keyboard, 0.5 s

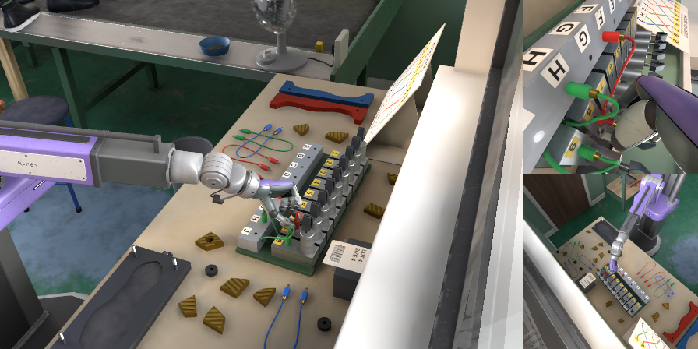R 40 888 964, 55 66 -52, 65 5 76, 0, tips 17 36 121, 16 60 122, 7 33 72, -8 29 65, -17 31 58. Base. Camera 962, -3 61 79, 100 4 0

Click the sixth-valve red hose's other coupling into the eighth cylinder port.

> a1 f3 thumb 0 2 0 index 1 -1 -1
